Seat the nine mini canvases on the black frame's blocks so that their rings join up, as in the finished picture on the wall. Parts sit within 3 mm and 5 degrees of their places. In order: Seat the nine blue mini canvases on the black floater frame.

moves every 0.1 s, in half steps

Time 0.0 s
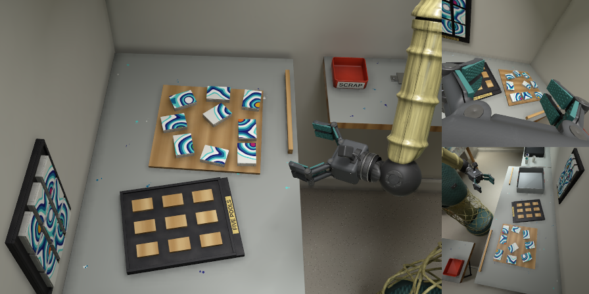C553 R551765448418527551550487586112e621661495

hold
B504500494
B513500480
B522499464
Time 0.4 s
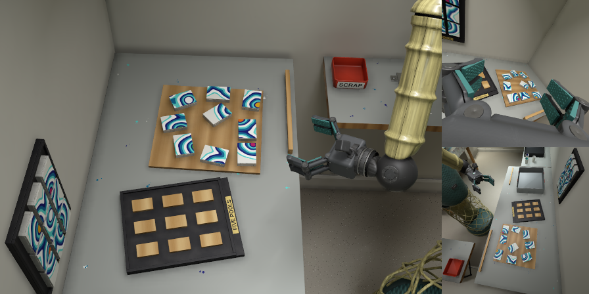C553 R549765454420526555553487584112e621661498

R496504506 B526499458
B522499466
B512500482
R502496492
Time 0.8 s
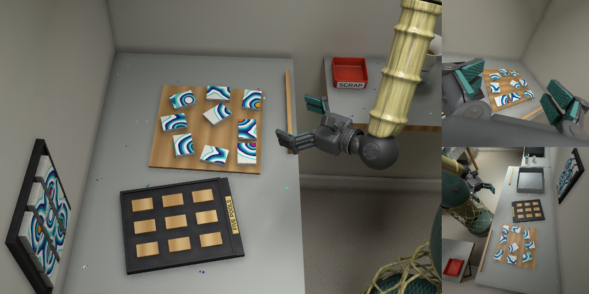C553 R546766470425527561560487579112e622661508

hold
hold
R499502503
hold
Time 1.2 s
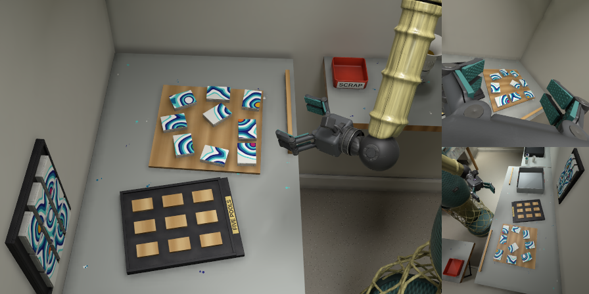C553 R546766470425527561560487579112e622661508

hold
hold
hold
hold
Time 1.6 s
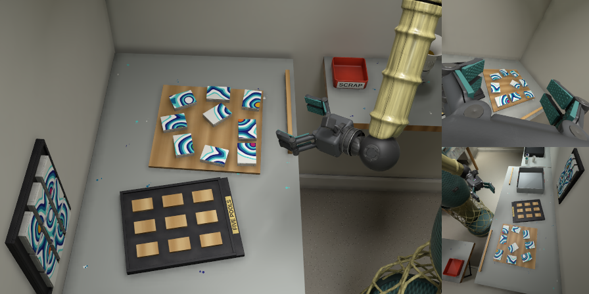C553 R546766469425527561560487579112e622661508

R500506500e500508500
R500522500e500522500
R500540500e497538499
R500548500e494544499
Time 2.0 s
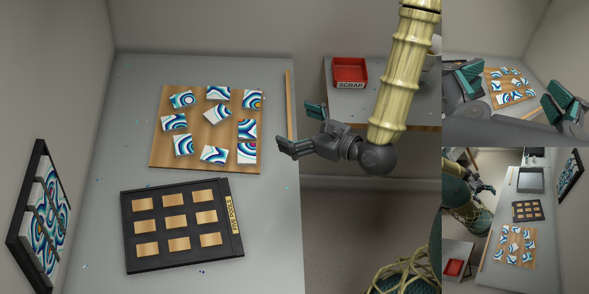C553 R546772469425527561560487579112e621665507

R499548498e493544497
R501544497e496542498
R502532499e507536503
R501516502e513524506
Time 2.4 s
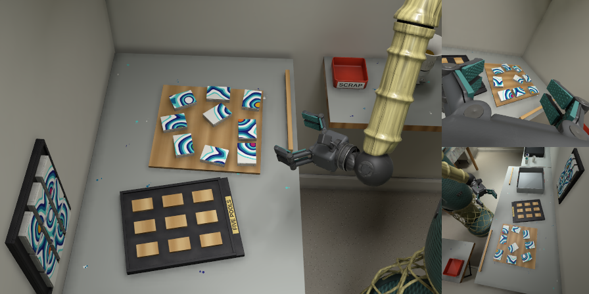C553 R546781469425527561560487579112e621675507

R500502500
hold
hold
R500502500
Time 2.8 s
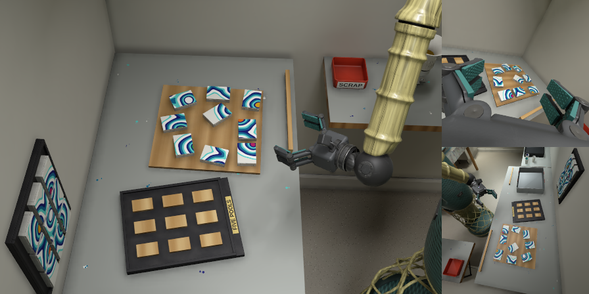C553 R546780469425527561560487579112e622676507

hold
R498500501
R490500504498502501500
R478500509496506500500
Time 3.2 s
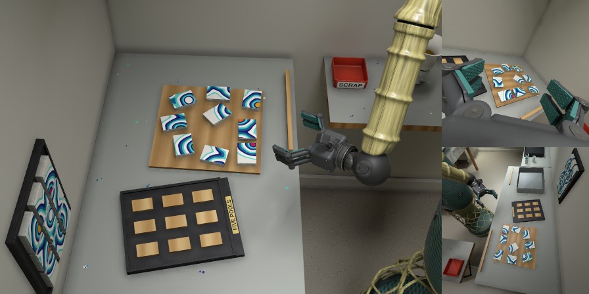C553 R545780470426527562561488579112e622676508

R464500518494510501500e483520522
R452500525492514503500e478530533
R443502533489516502500e476536537
R436504545488520503500e473540543
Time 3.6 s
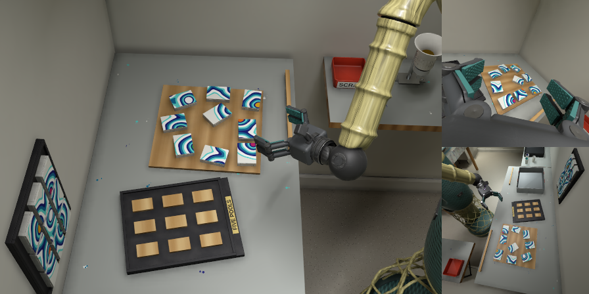C553 R534781476433531568570494572112e617682514

R429508556487524501500e470548547
R424514567487526501500e470554550
R424518578487528501500e469560552
R425524592487530501500e470566557
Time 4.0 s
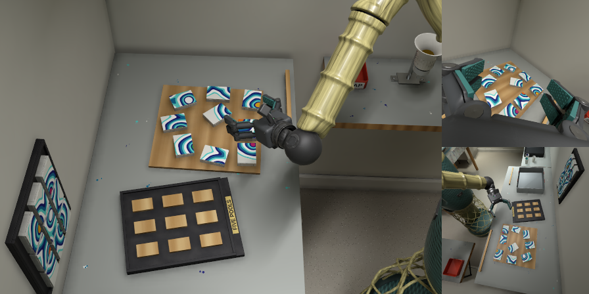C553 R517784492448538577583501555112e610694525

R430532603486532500500e472570558
R436540613486532500500e476572555
R446546617487532499500e479574553
R455550620487532499500e480574551
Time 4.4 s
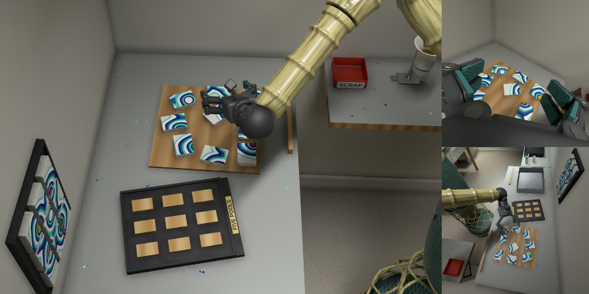C553 R504793517470548582595504532112e605710537

R465554621489532497500e485572547
R476556619491530496500e487572543
R485558611492528495500e491566539
R493554601492526495500e494558532
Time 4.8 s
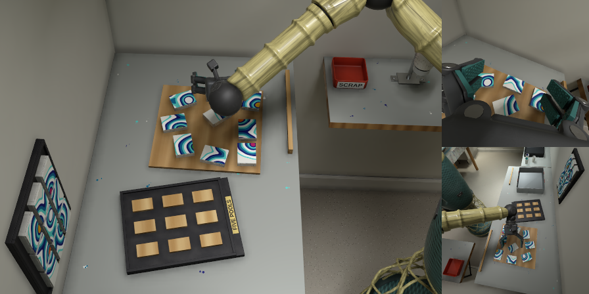C553 R499806543491555583600502509112e602725546

R499548588493522497500e496552528
R503540572496518498500e499544524
R505532556496514498500
R505524537499508498500
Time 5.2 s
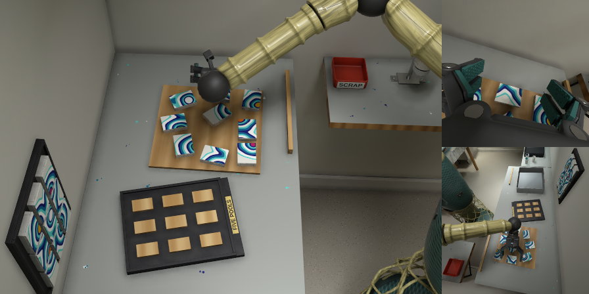C553 R499814557503558581600500496112e601735551

R504512521500504500500
R501502506
hold
R499500498500500500500
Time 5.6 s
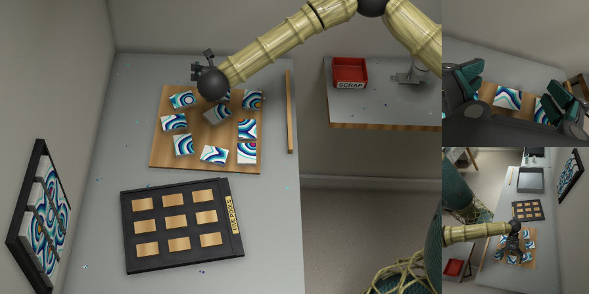C553 R499815560504558581600500495112e601737552

hold
R500502500500500500475
R503514498
R507530496
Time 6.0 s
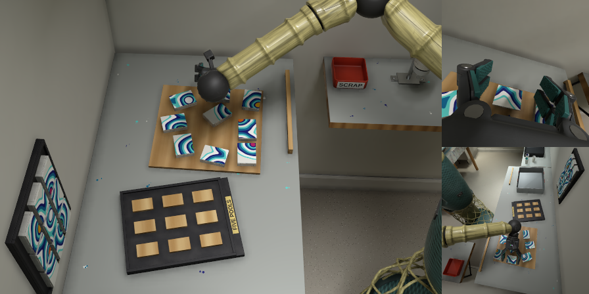C553 R500818560504558581600500494087e601737552

R505548497
R502556496
R502546496
R502532499
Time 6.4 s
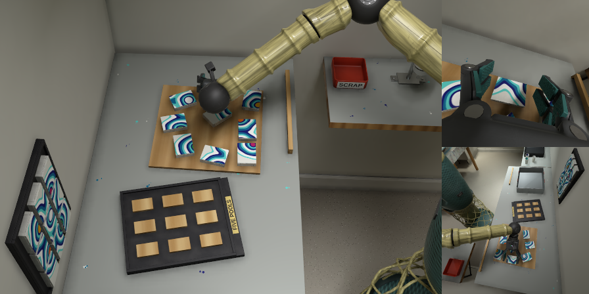C553 R500828559505558581600500494087e599743552

R502520499
R502520499
R500522500
R500522500
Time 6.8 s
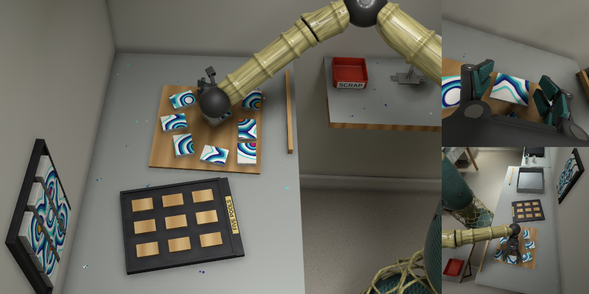C553 R501833559505558581600500494087e598745552

R499516498
R499512498
hold
hold
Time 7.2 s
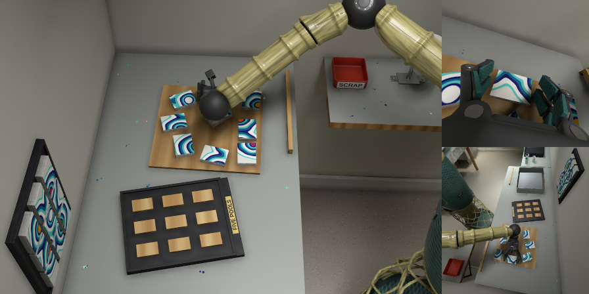C553 R500835559504558581600500494087e597747552

R502498499500500500479
hold
hold
hold
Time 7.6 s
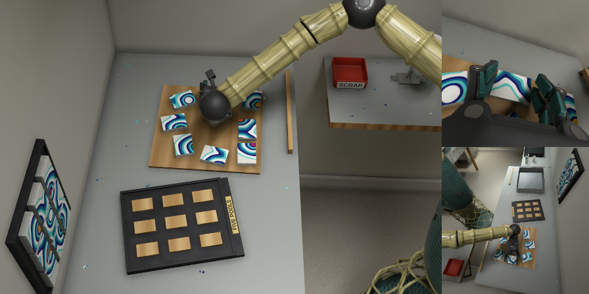C553 R501835559504558581600500494074e597747552

hold
hold
R499488498
R499476498
R500464500
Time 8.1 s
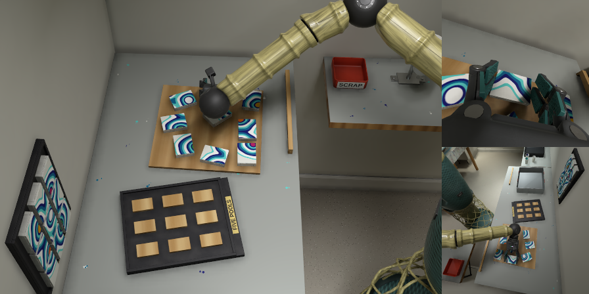C553 R500832559504558581600500494074e598746552

R499460498500498500500
R496470486500486500500
R492482472500472500500
R488488455500456500500
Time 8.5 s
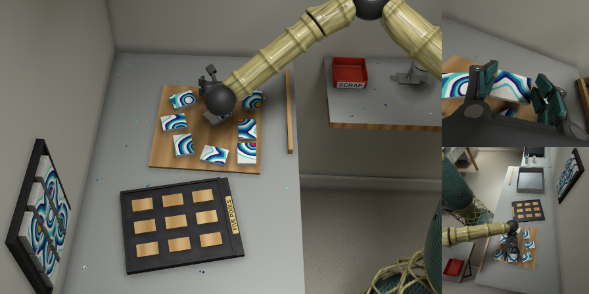C553 R499826555492558581600500510074e600740553

R483488442497444499500
R481488432497436499500
R478490427496430500500
R476492425496428500500
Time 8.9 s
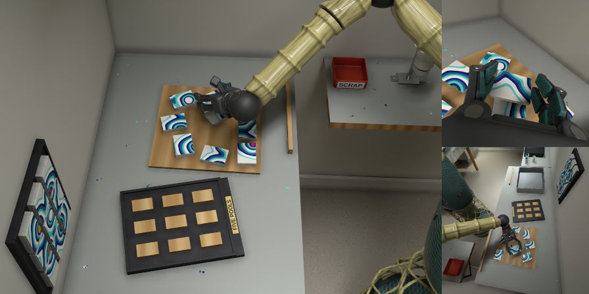C553 R494824540455559567583500556074e608733558

R476494425496426500500
R476496425497426499500
R476496425497426499500
R476496425496426500500
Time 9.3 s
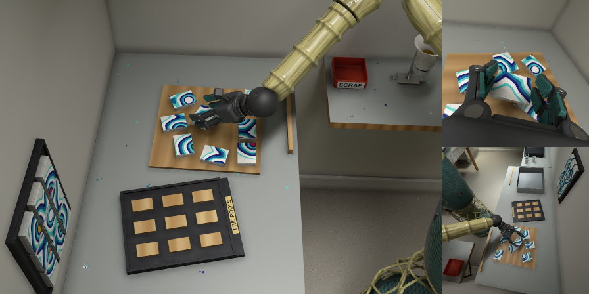C553 R490823525430560538548501588074e617732565

R476498425496426500500
R475498423497424499500
R475498423496426498500
R477498429496432498500
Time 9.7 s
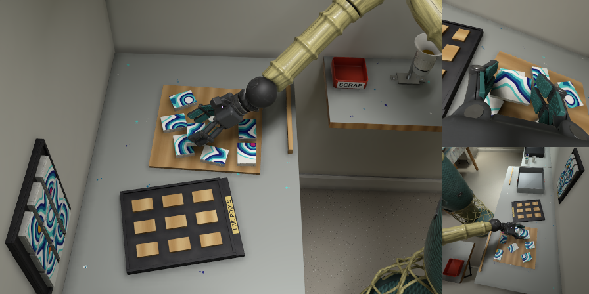C553 R484823507422562489488503599074e620730566

R478500436499438498500
R477498441500442500500
R478496443499444498500e438422386
R479496440499444498500e436452394
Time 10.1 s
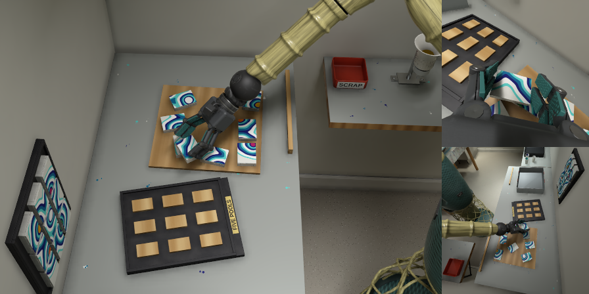C553 R480823493435562456446503584074e610715548

R478500436501438497500e433486408
R476504428501432497500e426516416
R475506423501428497500e422540424
R476506421499428498500e420560430
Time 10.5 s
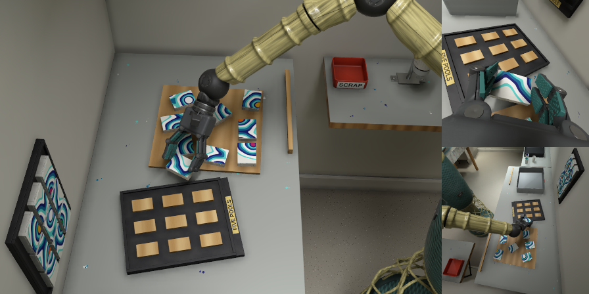C553 R475824478466563430412504546074e594717529

R477506422499428498500
R478508424500428500500
R481508432500436500500
R485510443501448497500
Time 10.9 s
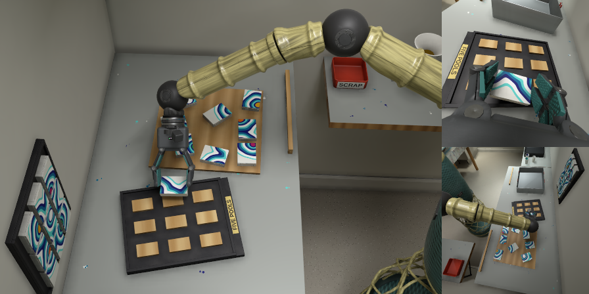C553 R470825464501564423400505502074e577735513

R491508459499464498500
R493506474500476500500
R497502488
hold
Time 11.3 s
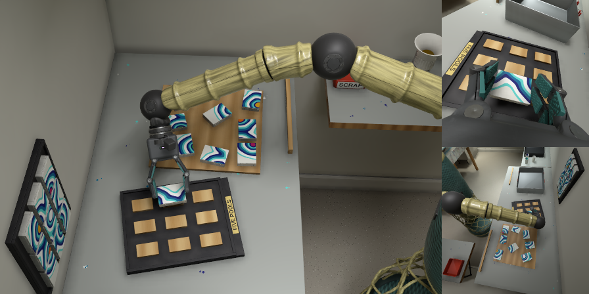C553 R469827458517564425402505482074e571746504

R502500499498500501500
hold
hold
hold
R500504500
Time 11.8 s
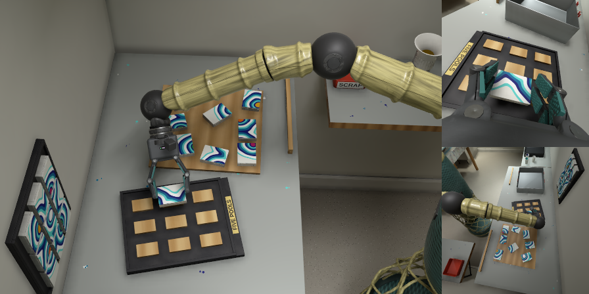C553 R469827457517564425402505482074e571746504

R500508500
R498512501
R499510503
R501510502
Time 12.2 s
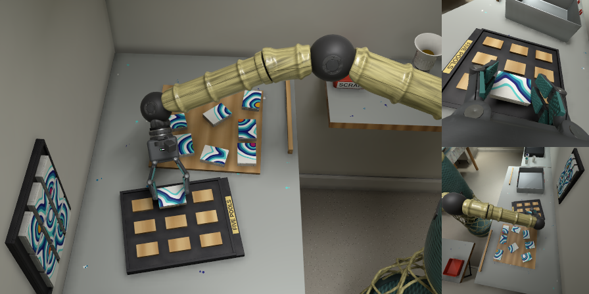C553 R469829458517564425402505482074e571748504

R501510502
R500510500
R498510501
R500508500
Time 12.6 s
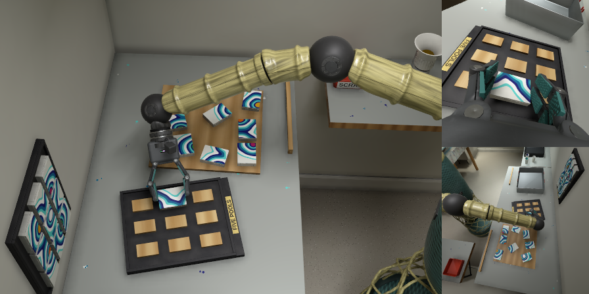C553 R469831458517564425402505482074e570749504

R502506499
R501506502
R502506503498498501500
R502506503492498503500
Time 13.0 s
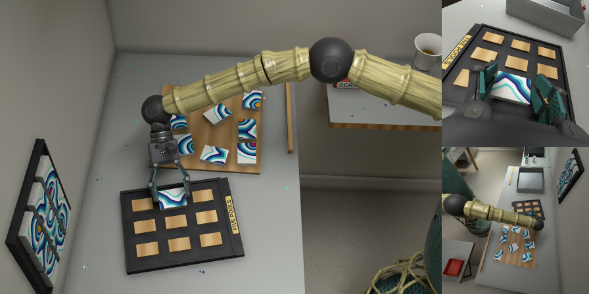C553 R469833459517564425402504482074e570750505

R502506503487500506500
R502508503487500506500
R501508502
R500506500
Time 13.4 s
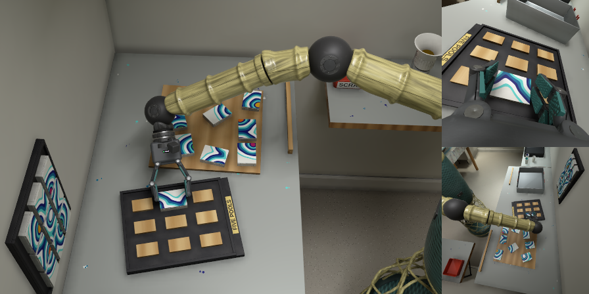C553 R469834459515558420402500481074e571753508

hold
hold
R500500500500500500500
hold
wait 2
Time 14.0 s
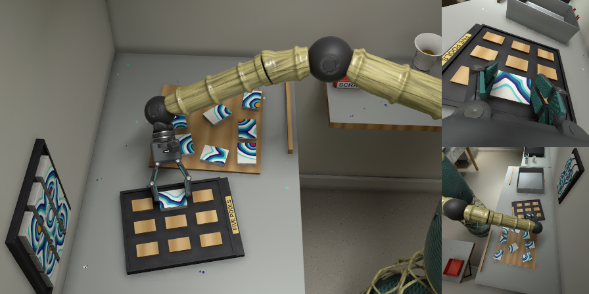C553 R469834459515558420402500481074e571753509

R500500500500500500510
R500500500500500500504
hold
hold
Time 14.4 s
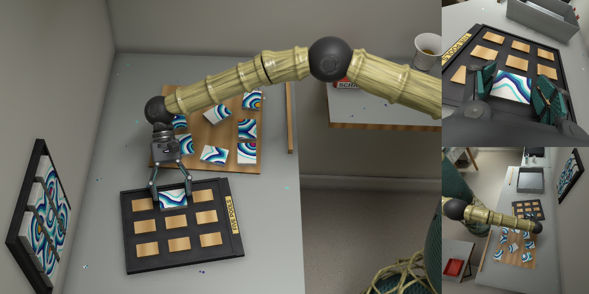C553 R469834459515558420402500481078e571753509

R499496498
R499488498
R502478499
R502466499
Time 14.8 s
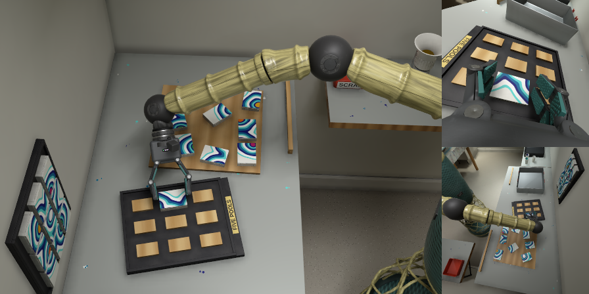C553 R469832459515558420402500481079e571751509

R507462503500502500486
R522470517
R542478533500504500500
R560482550502508499500
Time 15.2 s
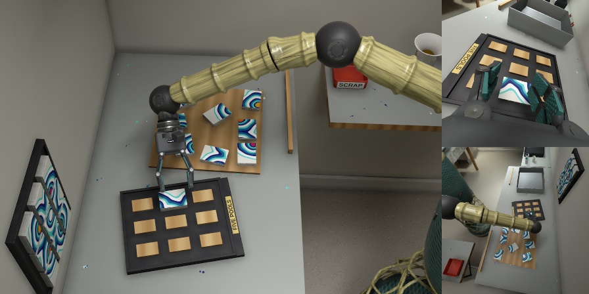C553 R474825463513558420401500483065e575742514

R576486561502508499500
R586490569503508501500
R591494573502508499500
R593496574502508499500
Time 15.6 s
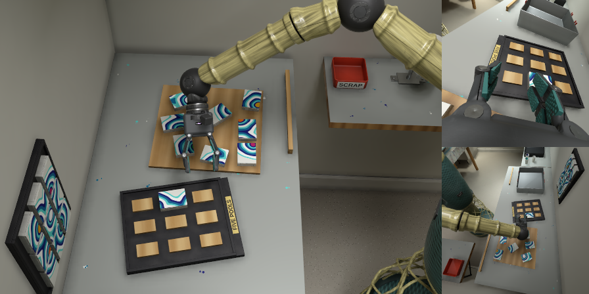C553 R492823477508559420400500491065e589725529

R593502574502508499500
R593506574502508499500
R589510570502508499500
R576512561502508499500
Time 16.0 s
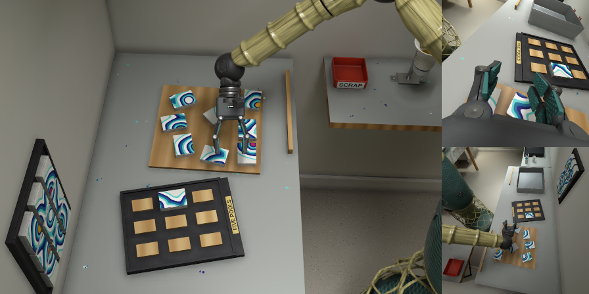C553 R512824493502560420400500498065e606716543

R558514547
R538514530502502499500
R522512517502502499500
hold
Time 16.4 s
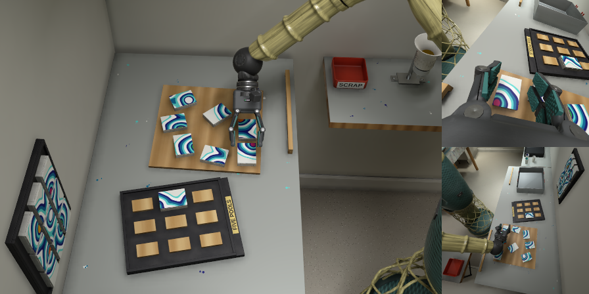C553 R522827500499560420400500501065e613714549

hold
hold
R500516500
R501530502500498500500
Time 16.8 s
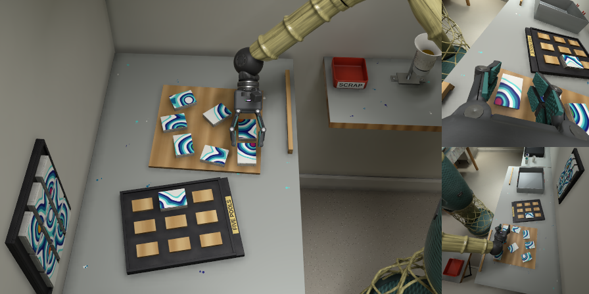C553 R522828500499560420400500501065e612714550

R500534500
R500530500
R500520500
R500512500
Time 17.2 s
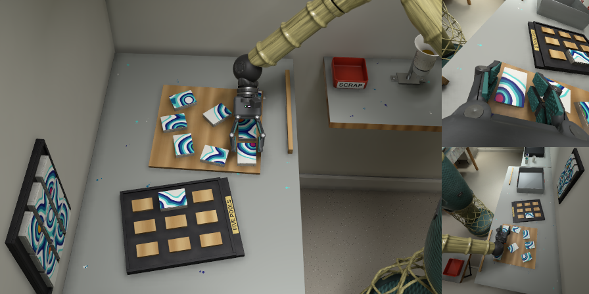C553 R522835500500560420400500500065e610718550

R499506498
hold
R502500499500500500482
hold
